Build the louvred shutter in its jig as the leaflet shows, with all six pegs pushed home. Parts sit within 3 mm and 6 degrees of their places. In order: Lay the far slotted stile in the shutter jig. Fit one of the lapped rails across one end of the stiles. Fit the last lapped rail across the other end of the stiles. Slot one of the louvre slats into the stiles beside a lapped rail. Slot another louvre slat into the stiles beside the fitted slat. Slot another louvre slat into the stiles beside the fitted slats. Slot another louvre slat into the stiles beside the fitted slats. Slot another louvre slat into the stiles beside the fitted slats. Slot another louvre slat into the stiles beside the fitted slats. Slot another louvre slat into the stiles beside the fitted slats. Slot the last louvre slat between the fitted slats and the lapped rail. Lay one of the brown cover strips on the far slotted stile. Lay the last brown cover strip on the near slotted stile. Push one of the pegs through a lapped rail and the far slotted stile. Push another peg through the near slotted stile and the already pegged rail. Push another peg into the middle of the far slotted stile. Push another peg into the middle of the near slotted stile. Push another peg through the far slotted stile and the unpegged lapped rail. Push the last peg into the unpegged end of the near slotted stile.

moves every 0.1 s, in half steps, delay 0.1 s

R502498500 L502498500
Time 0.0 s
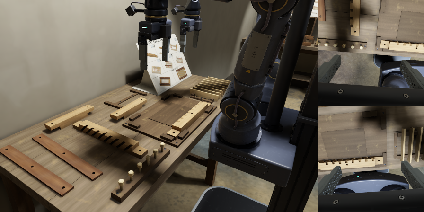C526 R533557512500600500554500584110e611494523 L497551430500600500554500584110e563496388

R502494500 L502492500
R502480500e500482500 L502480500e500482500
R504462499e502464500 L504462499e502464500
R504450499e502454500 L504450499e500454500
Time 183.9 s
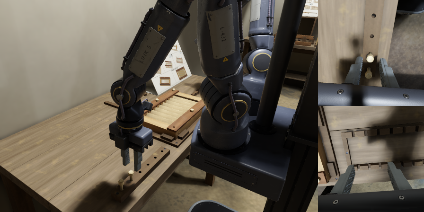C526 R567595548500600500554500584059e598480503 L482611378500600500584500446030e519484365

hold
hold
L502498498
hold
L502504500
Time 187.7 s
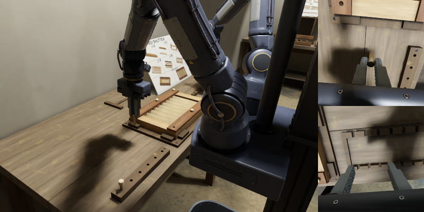C526 R567595549500600500554500584059e598480503 L479600440500600500584500446013e495492385

L495504601
L494508592
L497512566
L499514538
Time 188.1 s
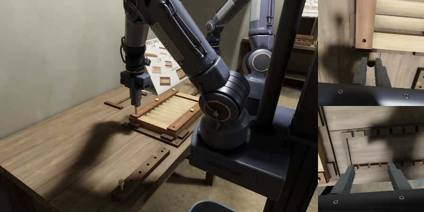C526 R567595549500600500554500584059e598480503 L478602461500600500584500446013e488498399

L499508516
hold
hold
hold
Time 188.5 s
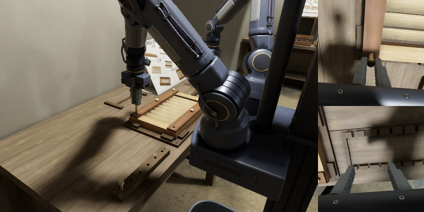C526 R567595549500600500554500584059e598480503 L478603464500600500584500446013e488499401

hold
L500502498
L500504498
L500506498
L501508496
L501510496
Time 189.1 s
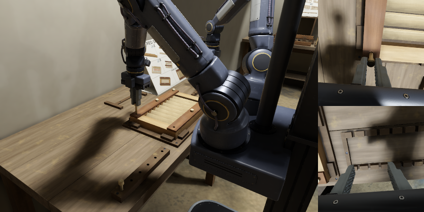C526 R567595549500600500554500584059e598480503 L478604464500600500584500446013e487499402

L502510498
L502510498
L502510498
L500512498
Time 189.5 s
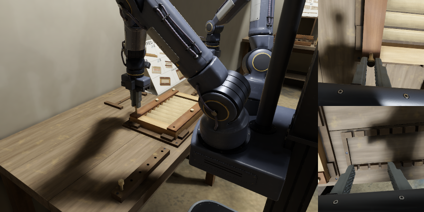C526 R567595549500600500554500584059e598480503 L478607464500600500584500446013e486500403

L500512498
L500512498
L500510498
L500510498
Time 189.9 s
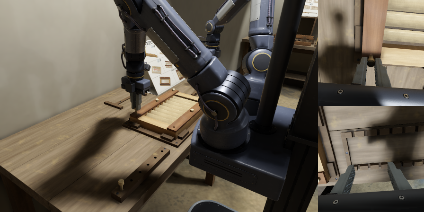C526 R567595549500600500554500584059e598480503 L478609464500600500584500446013e485501404

L502510498
L502512498
L502512498
L500510498
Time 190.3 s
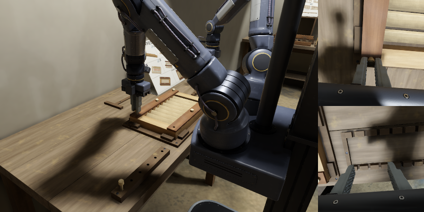C526 R567595549500600500554500584059e598480503 L478612464500600500584500446013e485502405

L500510498
L500510498
L500510498
L500506498
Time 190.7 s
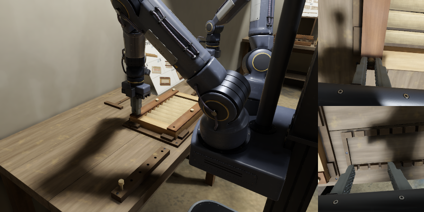C526 R567595549500600500554500584059e598480503 L478614464500600500584500446013e484503406

hold
L500500498
hold
hold
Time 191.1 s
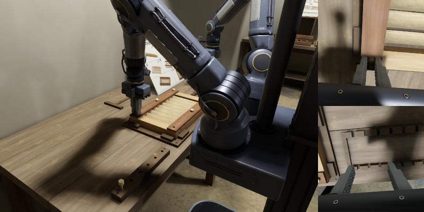C526 R567595549500600500554500584059e598480503 L478614464500600500584500446013e484503406

hold
hold
hold
L500500498500500500510
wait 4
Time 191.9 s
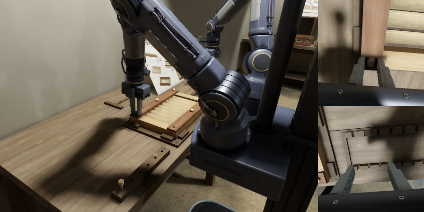C526 R567595549500600500554500584059e598480503 L478614464500600500584500446023e484503406

L502498498
L502494498
L502490498
L500484498
L500478498
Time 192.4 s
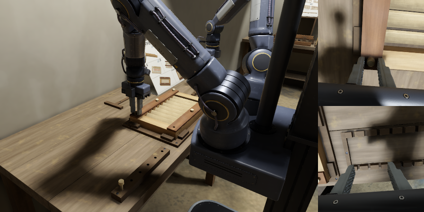C526 R567595549500600500554500584059e598480503 L478613464500600500584500446023e484502405

L501478482500500500507
L502484452
L502492417
L501496397
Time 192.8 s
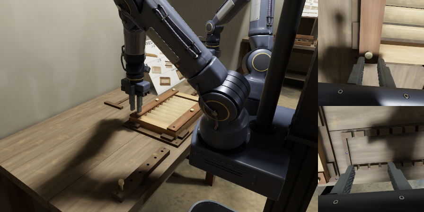C526 R567595549500600500554500584059e598480503 L478609458500600500584500446023e487498397

L502498383
L500498382
L500498380
L502498381
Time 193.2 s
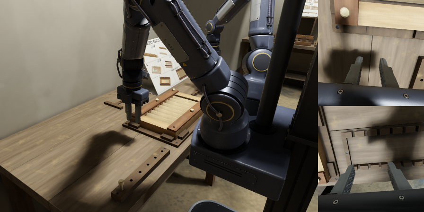C526 R567595549500600500554500584059e598480503 L477609434500600500584500446030e495493381

L502498381
L502498381
L502500381
L502500383
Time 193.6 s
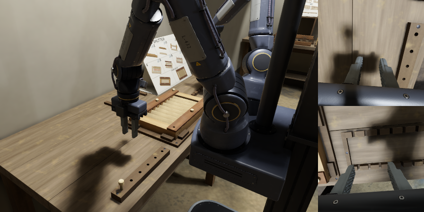C526 R567595549500600500554500584059e598480503 L477609410500600500584500446030e506488369

L502500383
L502498381
L501500387
L500502392
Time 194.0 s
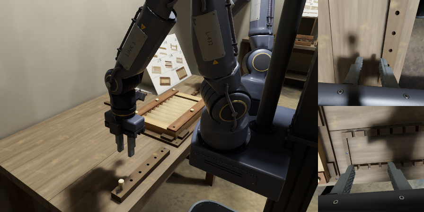C526 R567595548500600500554500584059e598480503 L477609386500600500584500446030e516485364

L501506409
L501508437
L501508468
hold
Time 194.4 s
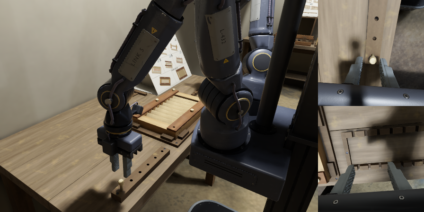C526 R567595548500600500554500584059e598480503 L476611370500600500584500446030e517486362

hold
hold
hold
hold
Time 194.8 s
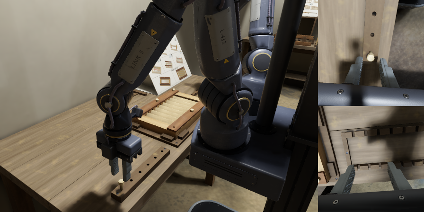C526 R567595548500600500554500584059e598480503 L476611369500600500584500446030e517486362

hold
L502498500
hold
hold
L502500500
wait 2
L502504500
L500510500
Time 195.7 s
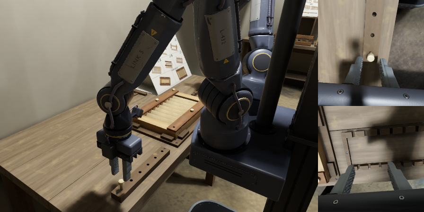C526 R567595548500600500554500584059e598480503 L477611369500600500584500446030e517486362

L500520498
L500526498
L502524498
L502516500
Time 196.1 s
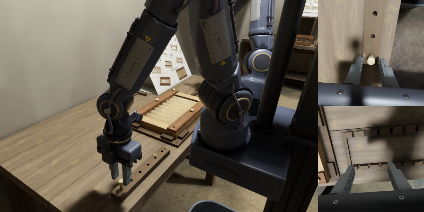C526 R567595548500600500554500584059e598480503 L476616369500600500584500446030e512488361

hold
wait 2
L502500498500500500470
hold
hold
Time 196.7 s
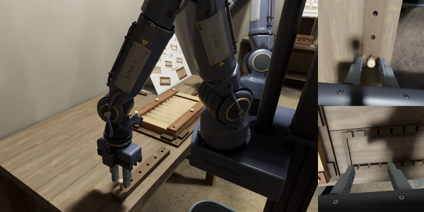C526 R567595548500600500554500584059e598480503 L476617369500600500584500446030e511489361

L502498500
hold
hold
L502494500
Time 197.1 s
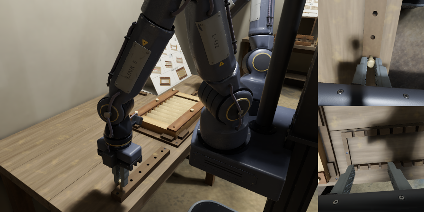C526 R567595548500600500554500584059e598480503 L476617369500600500584500446013e511489361

L502484500
L502470500
L502458498
L508446512
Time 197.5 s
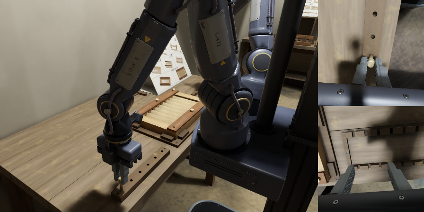C526 R567595548500600500554500584059e598480503 L476613369500600500584500446013e516486362

L521438534
L536444563
L548462585
L554482597
